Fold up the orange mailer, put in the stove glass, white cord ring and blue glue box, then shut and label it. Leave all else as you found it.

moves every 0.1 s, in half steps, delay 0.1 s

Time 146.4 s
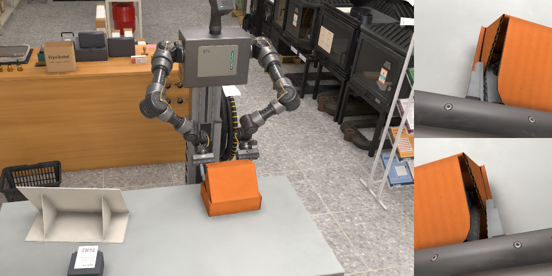C531 R516803653518562424403501478018e451717678 L572803667519563424403499474002e614719714

R494504510508500502500 L497500501
R492514537522498506500
R482516550531494511508
R469504535526490515500
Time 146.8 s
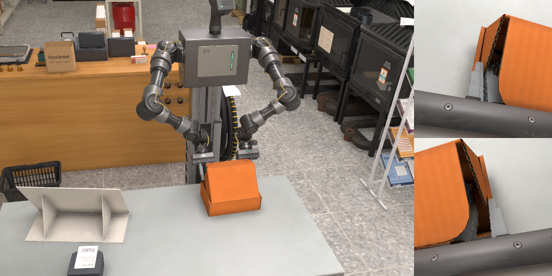C531 R514806659517572433403500476026e443724683 L572803667519562424403499475002e614719714

R459490510516484519514
R441480493511472528500
R435468484516478524507
R454458484529518499500e486450485
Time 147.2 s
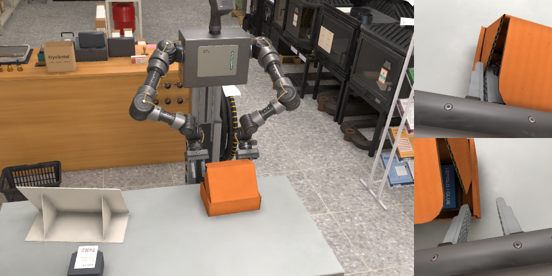C531 R503802659514581443408489461047e434720683 L572803667519563424403499475002e614719714

R479450488541558478508
R493444489549580469500e513448478
R496442491551586465507e506430478
R498442492550584467500e495422481
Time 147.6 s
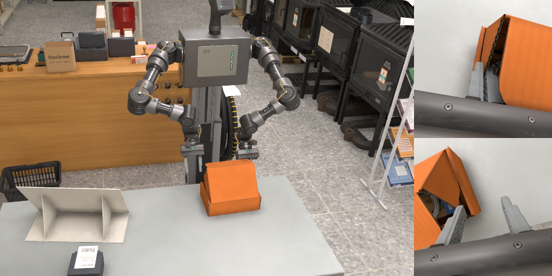C531 R500791657510593466401513508062e434709679 L572803667519562424403499475002e614719714

R502442492549584469506e488436488
R516442493550586472500e502444489
R534442495547588477504e520446486
R553442497545590483500e540452484
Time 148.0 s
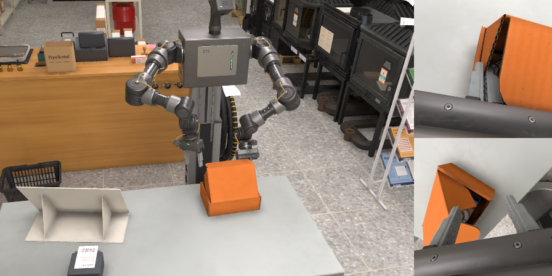C531 R503780656517598491428519567072e435697677 L572803667519563424403499475002e614719714

R570452500544584489500e562460482
R598480508536560498500e599470483
R618508513528536503500e634480483
R628522516524524507500e650498495
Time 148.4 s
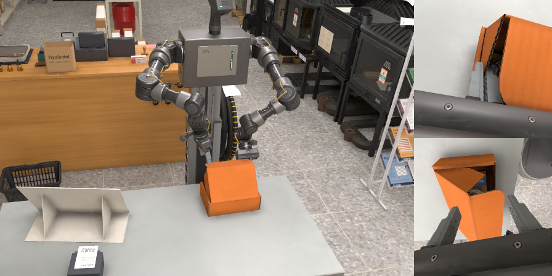C531 R521775657519598508466499594072e453691673 L572803667519562424403499475002e614719714

R620526514517520506500e639514506
R588538513503514502500
R549548508494508499500
R516550505498502499500
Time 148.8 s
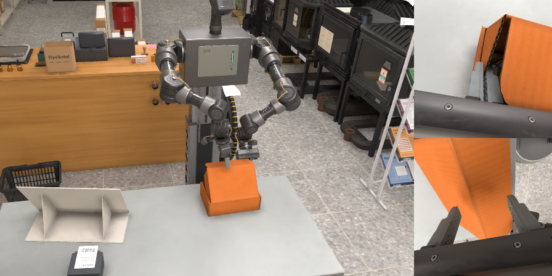C531 R540782659518598512476492597072e474696674 L572803667519562424403499475002e614718714

R502538501504500500500 L498500499500498500516
R500520500504500500500
hold
hold
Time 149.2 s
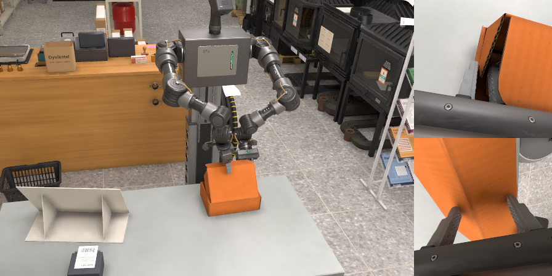C531 R540787659518597514476490597072e476699675 L572804667519563424403499475018e614719714

L497502510503502502500
L492510533520502505500
L492514551532504505508
L505508545531508500500
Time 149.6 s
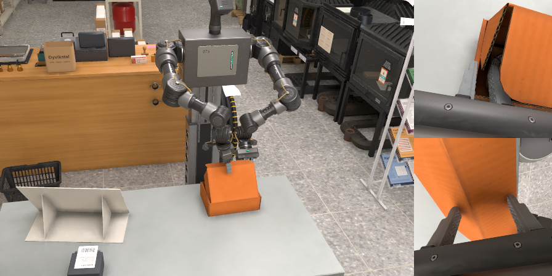C531 R540787659518597514476490597072e476699675 L571805672517571432403500476020e617721716

L525494532524516491520
L554480523523528481500
L569474518526524488503
L555484505532486521500
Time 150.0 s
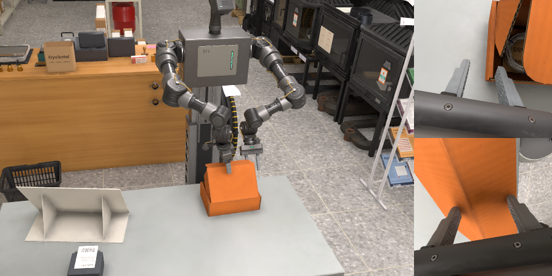C531 R540787659518597514476490597072e476699675 L579802678514581443401511491043e626714717

L531494491535446554503
L515498483537422571500e559492533
L510496483536420573500
L509494482537420571500
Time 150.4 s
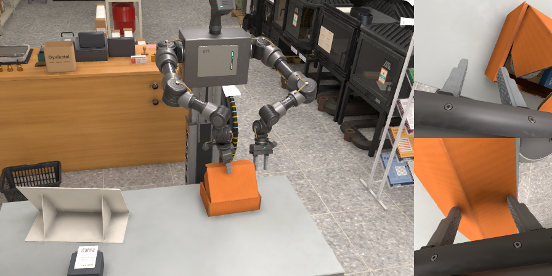C531 R540787659518597514476490597072e476699675 L584801675495594467418478448046e638711723

L507496481538418569504
L499502478536418564500
L487512476542414558500
L469526474548412548500
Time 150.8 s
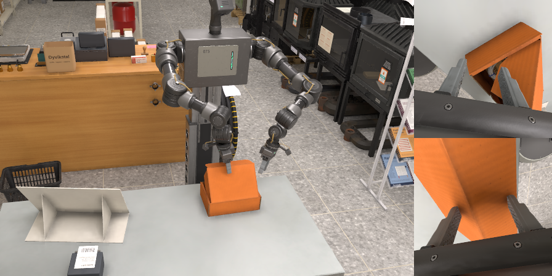C531 R540787659518597514476490597072e476699675 L584802671466592482475473407050e643718729

L458538477548418536500
L459550482538440525500
L472552488524464514500
L485542493510484506500
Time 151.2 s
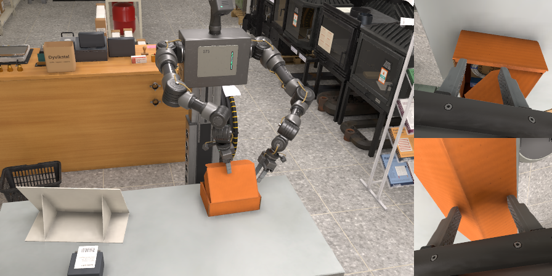C531 R540787659518597514476490597072e476699675 L577811667454588490522500402050e632727726

L492528498
L497518501
L496514502498500499500
L497520501
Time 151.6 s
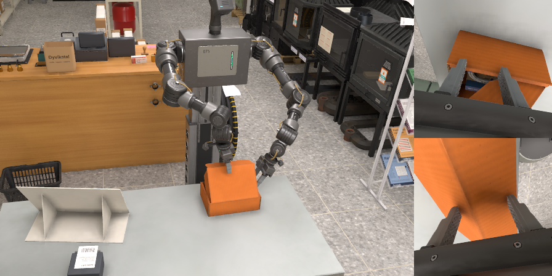C531 R540787659518597514476491597072e476699675 L576814667454588489524500403050e630729726

L496522502
hold
hold
R501526491484502495500
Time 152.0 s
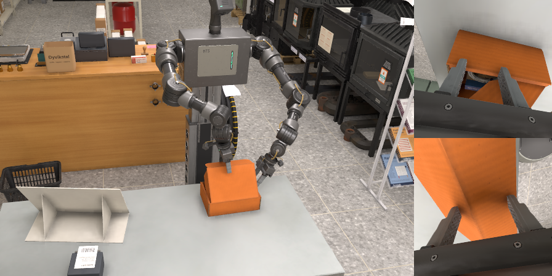C531 R540787660518597514476491597072e476699675 L576814667453588488524500403050e630729726

R502548489469502493500
R501556491470502491500
R501550491480502495500
R501548487488500497500
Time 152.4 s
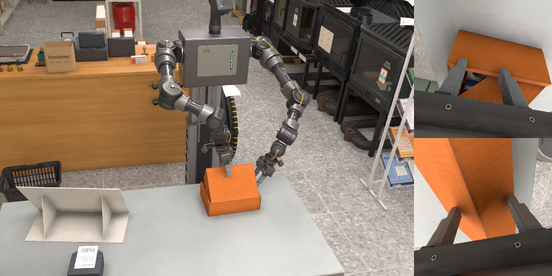C531 R540795659522597495478510597072e470705675 L576814667453588488524500403050e630729726

R502544485494500499500
R502536480
R503530479
R503524479
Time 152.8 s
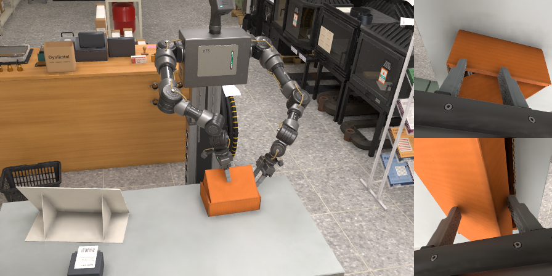C531 R541802657523597493478513597072e471710677 L576814667453587488524500403049e630729726

R504524481
R502526489492500498500 L496522502
R500530500481500496500e483514501
R498530508478500494500
